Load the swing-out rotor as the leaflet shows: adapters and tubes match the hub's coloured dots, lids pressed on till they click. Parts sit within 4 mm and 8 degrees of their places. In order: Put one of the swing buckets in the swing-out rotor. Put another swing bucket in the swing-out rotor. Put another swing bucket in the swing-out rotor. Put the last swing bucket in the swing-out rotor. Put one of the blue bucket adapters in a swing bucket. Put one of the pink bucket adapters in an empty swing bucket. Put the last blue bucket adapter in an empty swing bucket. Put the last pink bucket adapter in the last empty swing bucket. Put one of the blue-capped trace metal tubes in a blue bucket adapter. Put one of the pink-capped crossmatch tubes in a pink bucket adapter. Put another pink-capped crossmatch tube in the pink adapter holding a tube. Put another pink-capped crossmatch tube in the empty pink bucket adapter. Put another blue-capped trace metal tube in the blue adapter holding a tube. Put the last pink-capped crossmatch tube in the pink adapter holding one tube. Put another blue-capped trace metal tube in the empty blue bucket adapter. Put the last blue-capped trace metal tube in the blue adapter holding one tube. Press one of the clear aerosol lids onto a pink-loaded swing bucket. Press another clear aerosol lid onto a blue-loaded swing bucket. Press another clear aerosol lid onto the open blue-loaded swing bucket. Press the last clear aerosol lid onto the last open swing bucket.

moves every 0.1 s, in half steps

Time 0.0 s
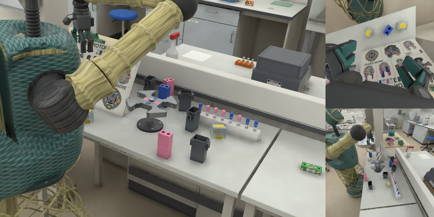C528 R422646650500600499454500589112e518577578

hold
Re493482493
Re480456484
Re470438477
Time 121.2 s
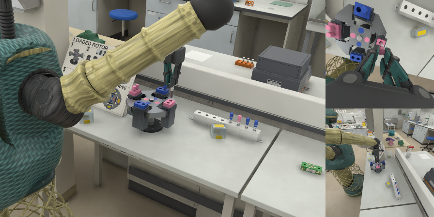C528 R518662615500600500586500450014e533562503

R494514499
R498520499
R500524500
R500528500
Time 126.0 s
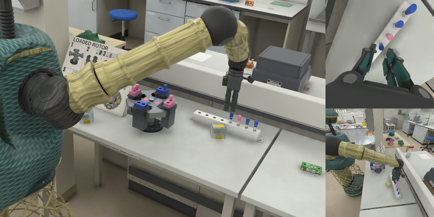C528 R586692628499600500482500402030e543581529

R497500501
hold
hold
hold
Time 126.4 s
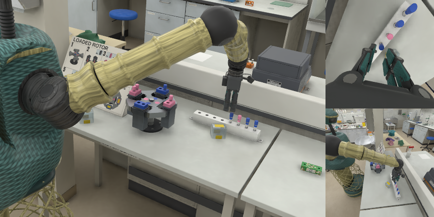C528 R585693628500600500482500402030e543580529

R497512501
R496526502
R497534501
R497534501
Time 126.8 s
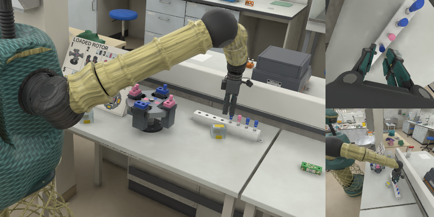C528 R585698628500600500482500402030e544582530

R498526499
R498516499
R500506500
hold
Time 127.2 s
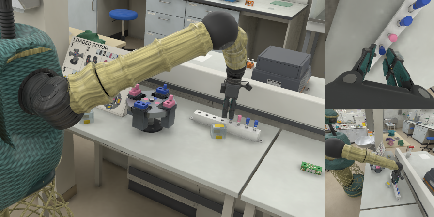C528 R585701628500600500482500402030e544584531

hold
R497500501500500500480
hold
hold
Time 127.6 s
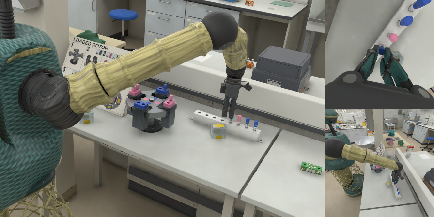C528 R585702628500600500482500402015e544584531

hold
hold
R500498500501500498495
hold
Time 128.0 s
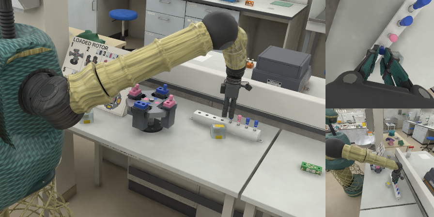C528 R585702628500600500482500402014e544584531

hold
hold
hold
hold
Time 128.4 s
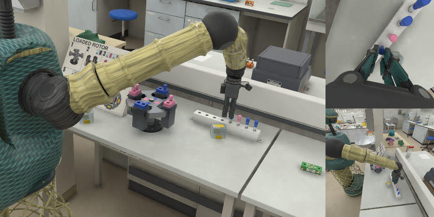C528 R585701628500600500482500402014e544584531

R497480501
R499458502
R499436502e486468492
R495426501
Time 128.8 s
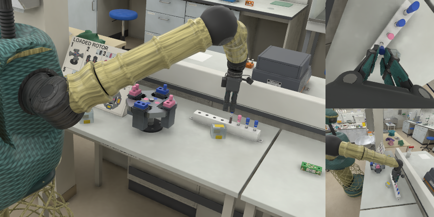C528 R585692628500600501482501402015e543580529

R475424507497502501500
R451432513497506501500
R430442522500508500500
R413450527500510500500
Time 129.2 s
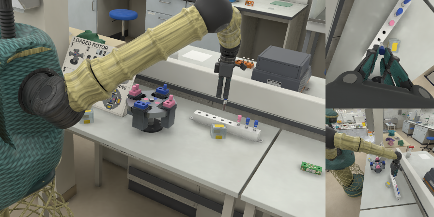C528 R574678631501600500477500403015e537571528

R406454527499512502500
R405456529499512502500
R405456529499512502500
R405456529500512500500
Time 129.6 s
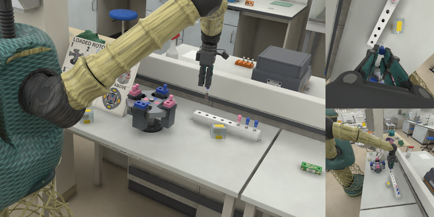C528 R553669637500600500469500405015e529560531

R406456527502512501500
R406456527502512501500
R406456527499512502500
R407458530499512502500
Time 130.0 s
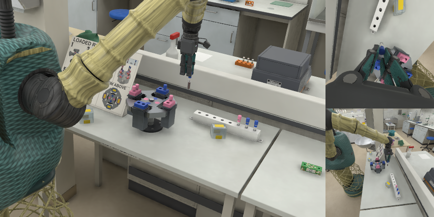C528 R533659642500600500460500408014e520550534

R410460529499510502500
R414466525500510500500e450464522
R425476522502510501500e456470521
R434488520502508501500
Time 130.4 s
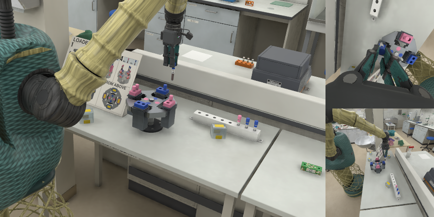C528 R515653647501600500453500412014e509543539

R441502519499508502500
R445514515499506502500
R461530512500504500500
R478540506
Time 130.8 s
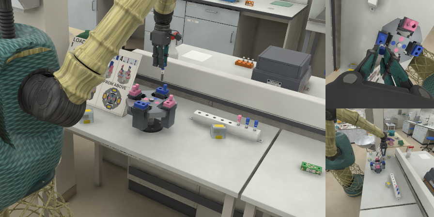C528 R505658650501600500450500413014e504540544

R493538501
R498526499
R500510500
hold
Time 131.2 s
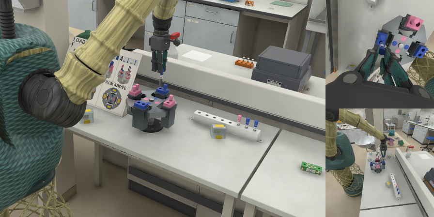C528 R505662650500600500450500413014e505542547

hold
hold
hold
R499504502
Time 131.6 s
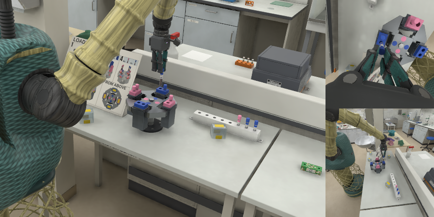C528 R505663650500600500450500413014e505542547

R500508504
R500514504
R499518502
R498524499
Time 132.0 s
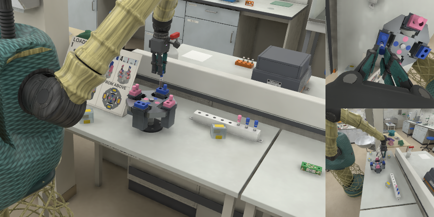C528 R505666651500600500450500413014e505543549

R499530497
R500542500
R500552500
R498550499
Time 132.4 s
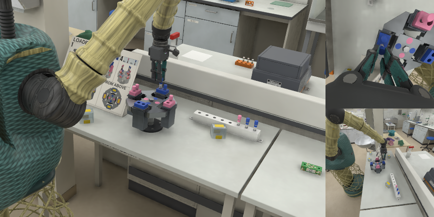C528 R505676650500600500450500414014e507546553

R498540499
R498526499
R498516499
R500508500
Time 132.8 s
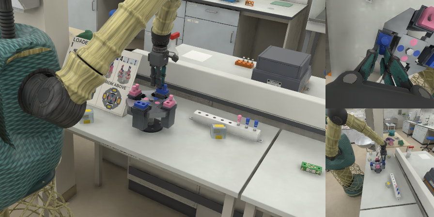C528 R505681650500600500450500413014e507548556

R500502500
hold
hold
R500498500500500500510
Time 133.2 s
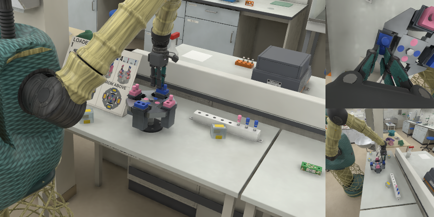C528 R505681650500600500450500413014e507548556

hold
hold
hold
hold
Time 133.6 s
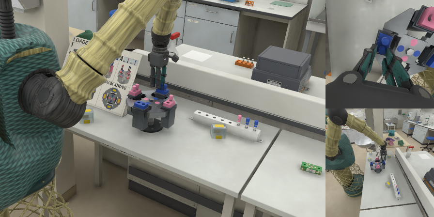C528 R505681650500600500450500413025e507548556

hold
R500496500
R500478500
R503460499
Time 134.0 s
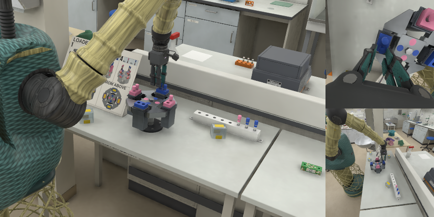C528 R505678650500600500450500413025e507548555

R515456495502498501500
R532464488501496503505
R557478482499494502500
R572492479500492500500
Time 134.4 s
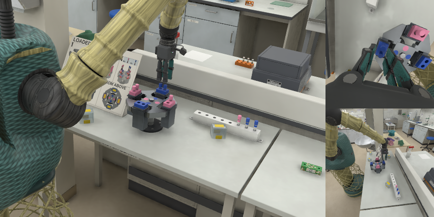C528 R514671647499600500453500412030e511547547

R579502474500490500500
R585508472498490499500
R594516468498490499500
R599526467500490500500
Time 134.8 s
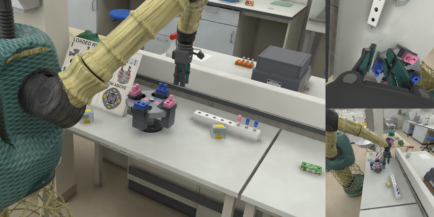C528 R533674642499600500460499409030e520553540

R603530464501488498500
R603532464501488498500e541538473
R601532468499488497500
R601532468499488497500
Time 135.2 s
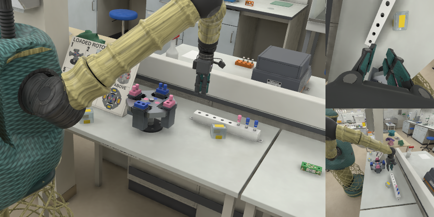C528 R556680635500600500468500405030e530562533

R602534466500490500500
R603534464500490500500
R602534466501488498500
R596532469499488497500
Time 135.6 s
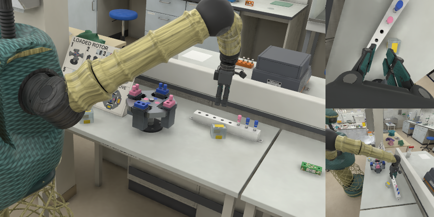C528 R578688628499600500476500403030e539573528

R585526472499490497500
R573522477501492498500
R551516483501494498500
R532510488
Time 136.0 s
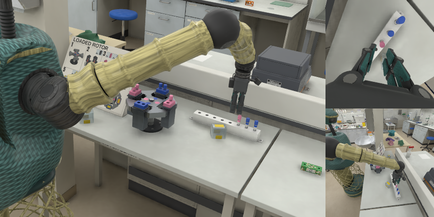C528 R592692623499600500481500402030e544581526

R514504496
hold
hold
hold
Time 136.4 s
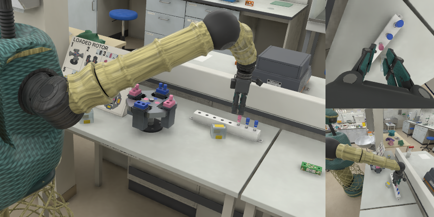C528 R594693623500600500481500402030e544582526

hold
R497512501
R496524502
R496532502
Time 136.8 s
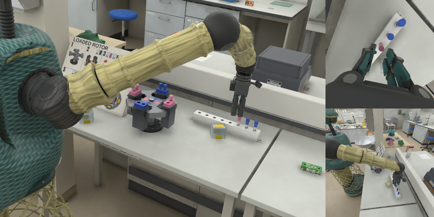C528 R593696623500600500481500402030e545583527

R499532502
R498526499
R500516500
R499506502
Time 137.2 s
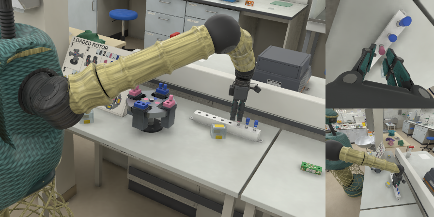C528 R593701623500600500481500402030e546586528

R497502501
R497500501500498500480
hold
hold
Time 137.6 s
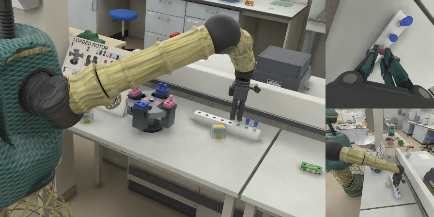C528 R593701623500600500482500402015e546586528

hold
hold
hold
R500478500500500500495
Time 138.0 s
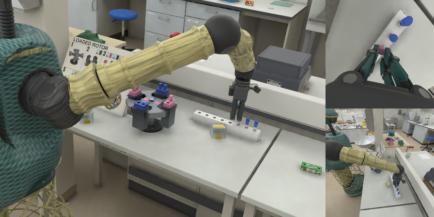C528 R593701623500600500482500402014e546586528

R500454500498500499504
R497430501
R491420500500498500500
R470424497500488500500e480458475
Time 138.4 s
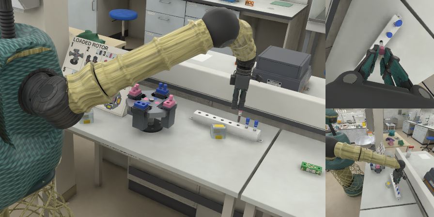C528 R593689623500600500483500402014e544580525

R445436492500476500500e479456468
R425446490499466502500e481460461
R415454488499462502500
R412462489499462502500
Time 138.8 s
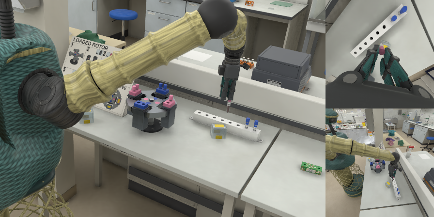C528 R576676620501600500509500400014e539572517

R414464490499462502500
R414462490499462502500
R412462489499462502500
R413462487499462502500
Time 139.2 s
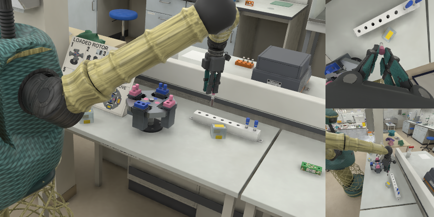C528 R558668617501600500536500407014e536566509

R413462487499462502500
R413464487501462503500
R412464489501460503500
R414462490499460502500
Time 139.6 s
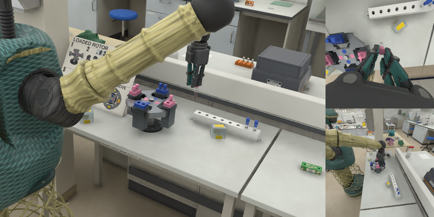C528 R540660614500600500561500421014e533562501

R414464490499462502500
R418468490500464500500
R425474490500468500500
R436484491499472502500
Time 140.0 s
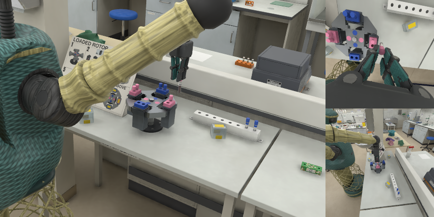C528 R523654611501600500579499439014e530559497

R447502493499476502500
R459524495499482502500
R471540498501488503500
R487540499
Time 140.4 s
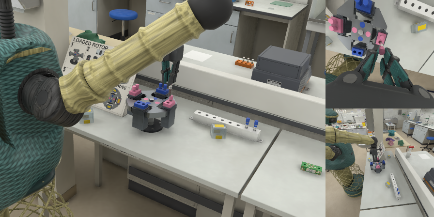C528 R515660610500600500586500449014e531560498

R494530499500498500500
R498512499
hold
hold
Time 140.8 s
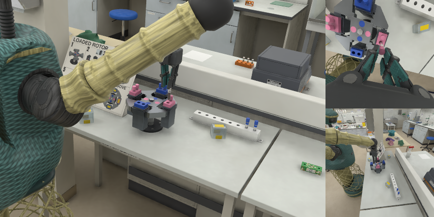C528 R515662610500600500586500449014e531561499

hold
hold
hold
R497508501
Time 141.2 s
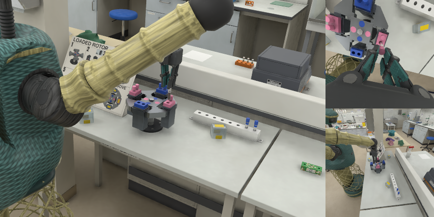C528 R515662610500600500586500449014e531561499

R496518502
R498524503
R499528502
R499540497
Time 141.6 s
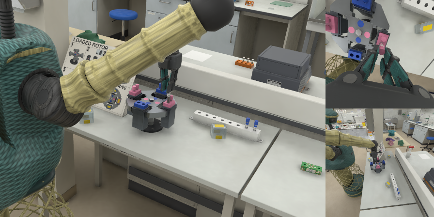C528 R515668610500600500586500449014e532562501

R499552497
R500554500
R500546500
R498532499
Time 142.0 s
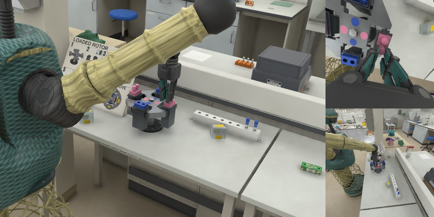C528 R515679610500600499586500449014e535565505

R498520499
R500508500
hold
hold
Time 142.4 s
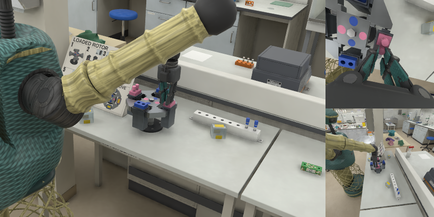C528 R515681610500600500586500449014e535566506

R500500500500500500510
R499500502
hold
hold
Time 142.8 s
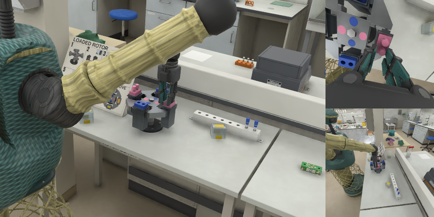C528 R515681610500600500586500449025e536566506

R498498499
hold
hold
R500496500
